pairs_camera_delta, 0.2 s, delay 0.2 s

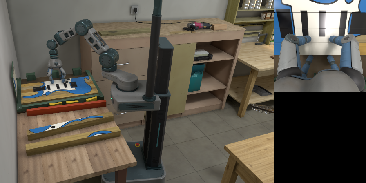R -595 -87 1883, 4 96 27, -92 -7 38, 82, tips 0 -51 158, 51 0 158, 0 50 158, -50 0 158. Base. Camera 1770, 6 -87 -49

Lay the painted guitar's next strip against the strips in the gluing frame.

position x=+7 y=-37 z=-30 rotation rx=+7.8 ry=-1.2 rz=+3.1 grip=-7 thumb thumb_x=+0 thumb_y=+2 thumb_z=-1 index index_x=-4 index_y=+0 index_z=-1 middle middle_x=+0 middle_y=-4 middle_z=-1 ring ring_x=+4 ring_y=+0 ring_z=-1 | base forward=+0 left=+0 turn_left=+0.0
